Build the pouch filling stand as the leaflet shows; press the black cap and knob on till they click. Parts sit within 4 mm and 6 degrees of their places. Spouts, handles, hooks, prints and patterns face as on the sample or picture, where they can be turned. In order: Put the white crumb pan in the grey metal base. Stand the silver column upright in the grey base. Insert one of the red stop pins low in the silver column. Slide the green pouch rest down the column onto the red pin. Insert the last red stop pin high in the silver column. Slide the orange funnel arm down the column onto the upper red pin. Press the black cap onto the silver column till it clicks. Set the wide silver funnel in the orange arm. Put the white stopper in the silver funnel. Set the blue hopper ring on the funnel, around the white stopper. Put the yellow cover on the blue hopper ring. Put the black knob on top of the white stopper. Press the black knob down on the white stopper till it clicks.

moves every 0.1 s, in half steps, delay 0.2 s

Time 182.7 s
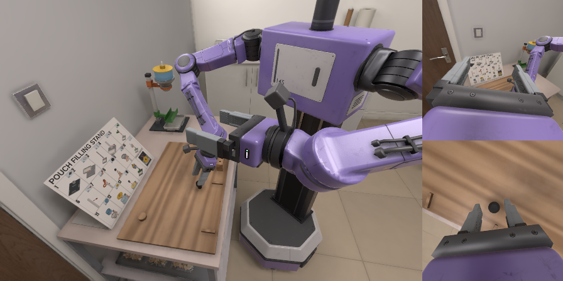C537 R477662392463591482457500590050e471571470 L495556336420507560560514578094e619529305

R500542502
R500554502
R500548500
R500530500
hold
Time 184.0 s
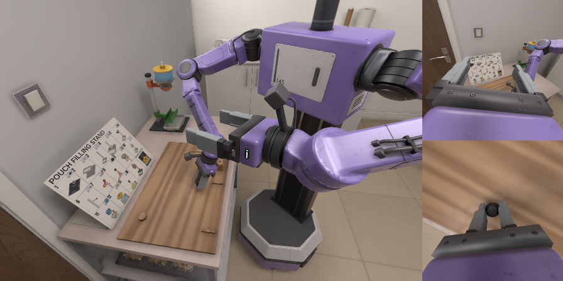C537 R477671392463591482457500590028e473576468 L495556336420507560560514578094e619529305

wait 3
R499474506
R493448515502502500500e492474527
R481422538504508500500
R469416565508514499500
R461414584510518499500
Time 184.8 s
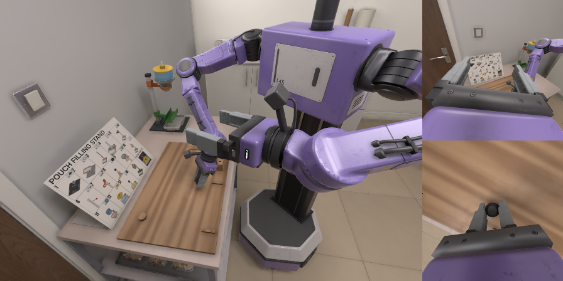C537 R476667393463591483457500590028e472574470 L495556336420507560560514578094e619529305

R458416594512520499500
R456420596512520499500
R456420598512520499500
R456420598512520499500
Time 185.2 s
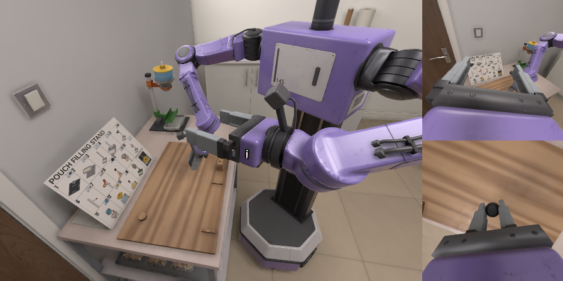C537 R470652406462592490466496594028e471564484 L495556336420507560560514578094e619529305

R458420600512522499500
R458420600510522501500
R460422600510522501500
R460420600508522503500
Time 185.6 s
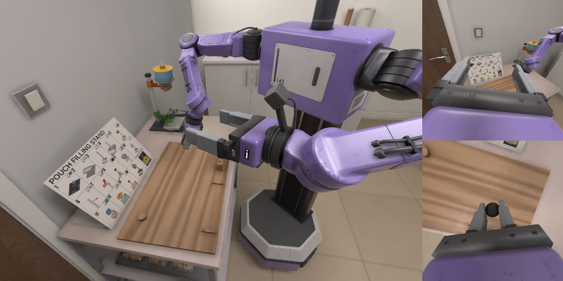C537 R462637423463593501478490597028e476556501 L495556336420507560560514578094e619529305

R460420600508522501500
R460420600506522503500
R462420600506522503500
R464420601504522504500
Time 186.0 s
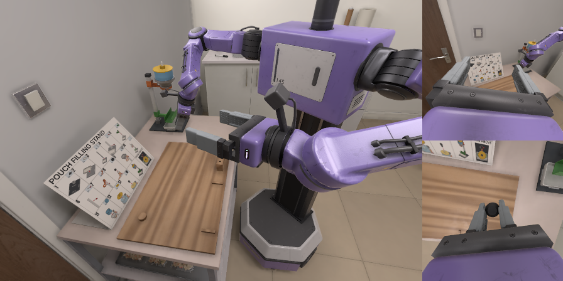C537 R455621443462592511492485599028e488554520 L495556336420507560560514578094e619529305

R466420601502522504500
R466420601502522504500
R469420603501522506500
R471422603499522506500e559510535
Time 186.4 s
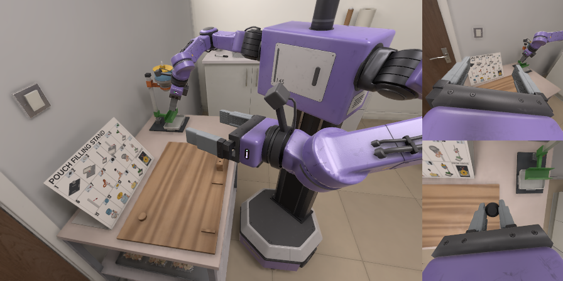C537 R448607461462591517506484598028e501557531 L495556336420507560560514578094e619529305

R473422605497522506500e557510529
R473424607497522506500
R475426609495522506500
R477430610493522507500
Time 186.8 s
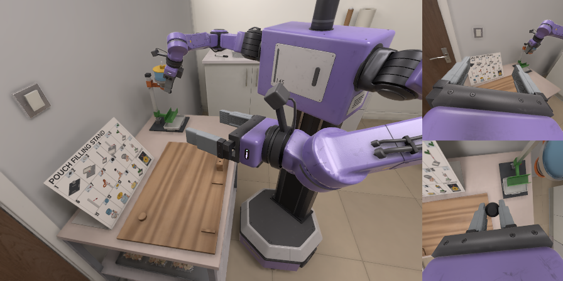C537 R443593480462590521519486597028e512560537 L495556336420507560560514578094e619529305

R479434610491520507500
R479438610491518507500
R481444608491518507500
R484454594493516507500
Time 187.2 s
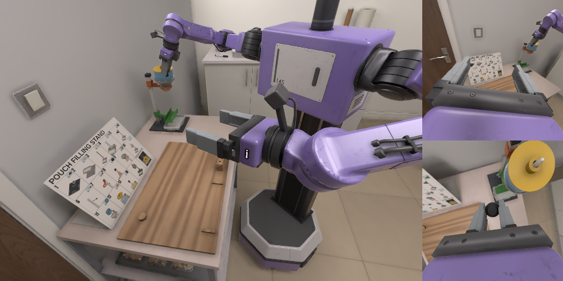C537 R440580499461590521532492594028e520562540 L495556336420507560560514578094e619529305

R489466577495512506500
R491476555496508504500
R495484537496506502500
R498492518
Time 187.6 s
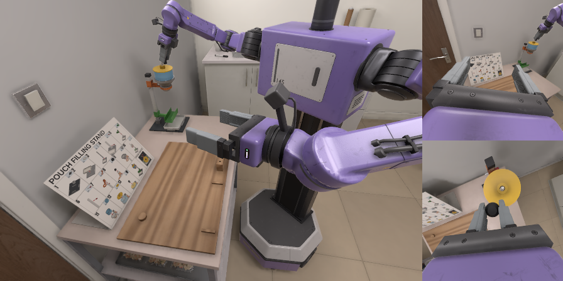C537 R437573514460589520540498592028e523563541 L495556336420507560560514578094e619529305

hold
hold
R500500500
hold
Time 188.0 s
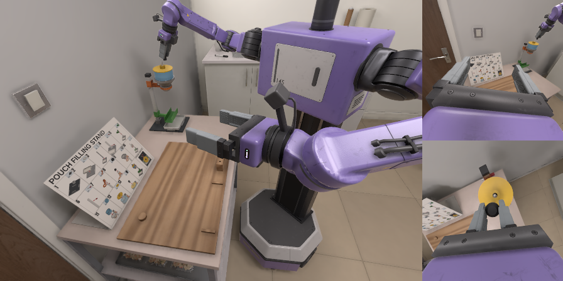C537 R436571519459589519543500591028e524563541 L495556336420507560560514578094e619529305

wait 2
R487500511
R474500520502500502500
R466500527
R470502523
R481506514
